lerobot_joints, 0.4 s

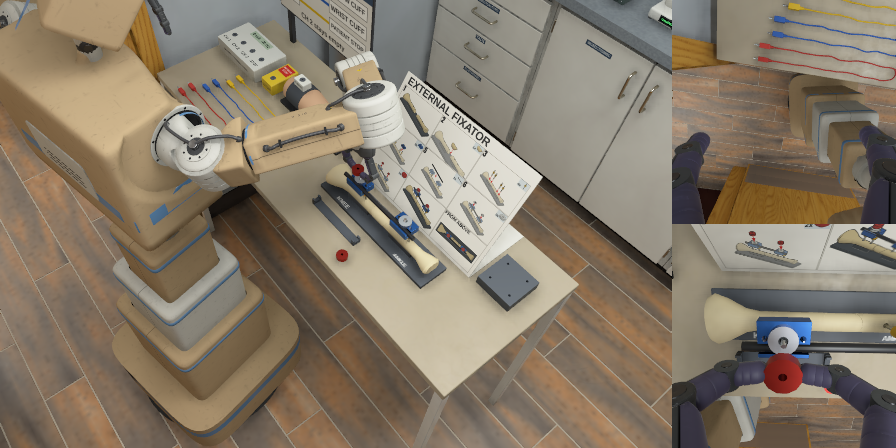R joints 113 45 -126 108 -67 9 -108, 374 -337 143, 0 1 -100, -22 -98 -1, 22, tips 0 -21 129, 0 18 130. L joints 146 41 -118 127 -75 39 -100, 298 281 327, 0 0 -100, 0 -100 0, 126, tips 0 75 146, 0 -74 147. Torso joints 589. Base. Camera -338 -888 1215, 43 38 -82, 66 -76 0
{"right_j1.pos": 112.6, "right_j2.pos": 44.9, "right_j3.pos": -125.6, "right_j4.pos": 107.6, "right_j5.pos": -66.6, "right_j6.pos": 9.2, "right_j7.pos": -107.7, "right_grip.pos": 18, "right_thumb_x.pos": 0.0, "right_thumb_y.pos": -20.6, "right_thumb_z.pos": 129.3, "right_index_x.pos": 0.0, "right_index_y.pos": 18.5, "right_index_z.pos": 129.5, "left_j1.pos": 146.0, "left_j2.pos": 41.2, "left_j3.pos": -118.1, "left_j4.pos": 126.6, "left_j5.pos": -75.3, "left_j6.pos": 38.7, "left_j7.pos": -99.9, "left_grip.pos": 100, "left_thumb_x.pos": 0.0, "left_thumb_y.pos": 74.6, "left_thumb_z.pos": 146.0, "left_index_x.pos": 0.0, "left_index_y.pos": -74.1, "left_index_z.pos": 146.5, "t1.pos": 589.3, "forward.pos": 0.0, "left.pos": 0.0, "turn_left.pos": 0.0}

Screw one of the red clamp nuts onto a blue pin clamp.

{"right_j1.pos": 112.5, "right_j2.pos": 44.6, "right_j3.pos": -125.5, "right_j4.pos": 107.8, "right_j5.pos": -66.5, "right_j6.pos": 9.0, "right_j7.pos": -107.3, "right_grip.pos": 6, "right_thumb_x.pos": 0.0, "right_thumb_y.pos": -6.7, "right_thumb_z.pos": 122.1, "right_index_x.pos": 0.0, "right_index_y.pos": -2.7, "right_index_z.pos": 118.2, "left_j1.pos": 146.0, "left_j2.pos": 41.2, "left_j3.pos": -118.1, "left_j4.pos": 126.6, "left_j5.pos": -75.3, "left_j6.pos": 38.7, "left_j7.pos": -99.9, "left_grip.pos": 100, "left_thumb_x.pos": 0.0, "left_thumb_y.pos": 74.6, "left_thumb_z.pos": 146.0, "left_index_x.pos": 0.0, "left_index_y.pos": -74.1, "left_index_z.pos": 146.5, "t1.pos": 589.3, "forward.pos": 0.1, "left.pos": 0.2, "turn_left.pos": 0.0}
